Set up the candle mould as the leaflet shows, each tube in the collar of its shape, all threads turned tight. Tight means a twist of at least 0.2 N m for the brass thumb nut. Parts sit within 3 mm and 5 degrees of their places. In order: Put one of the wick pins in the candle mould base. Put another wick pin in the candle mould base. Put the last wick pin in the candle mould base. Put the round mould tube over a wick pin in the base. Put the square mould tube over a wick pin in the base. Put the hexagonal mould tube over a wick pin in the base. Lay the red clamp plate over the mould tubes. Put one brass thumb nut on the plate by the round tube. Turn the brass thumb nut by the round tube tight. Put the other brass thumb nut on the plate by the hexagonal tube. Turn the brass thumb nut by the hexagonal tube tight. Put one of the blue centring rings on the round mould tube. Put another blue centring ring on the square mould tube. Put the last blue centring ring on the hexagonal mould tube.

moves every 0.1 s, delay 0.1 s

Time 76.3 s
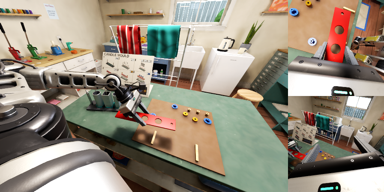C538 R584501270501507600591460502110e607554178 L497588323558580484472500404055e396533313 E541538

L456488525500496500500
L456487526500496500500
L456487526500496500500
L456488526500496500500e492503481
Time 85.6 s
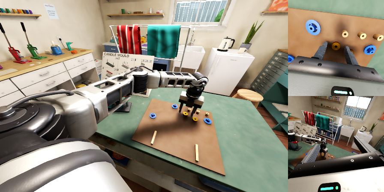C538 R584501270501507600592460502110e607554178 L559610348500600500587500450055e489545333 E541538

L500508500
hold
hold
hold
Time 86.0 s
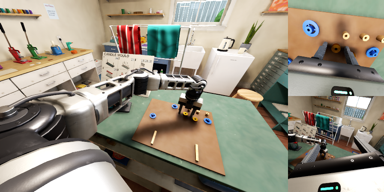C538 R584501270501507600592460502110e607554178 L559612348500600500587500450055e489547332 E541538

L500500500500500500460
L500500500500500500460
L500500500500500500460
L500500500500500500474
hold
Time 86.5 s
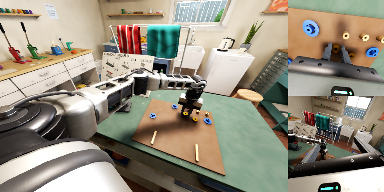C538 R584501270501507600592460502110e607554178 L559612348500600500587500450026e489547332 E541538

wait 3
L499488500
L496475500
L484467500500496500500
L471466501500492500500
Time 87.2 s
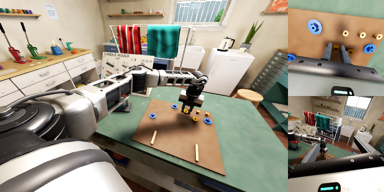C538 R584501270501507600592460502110e607554178 L558605348500600500587500451026e488544334 E541538

L459472501500488500500
L452480501499485500500
L450483501499484500500
L449483501499484501500
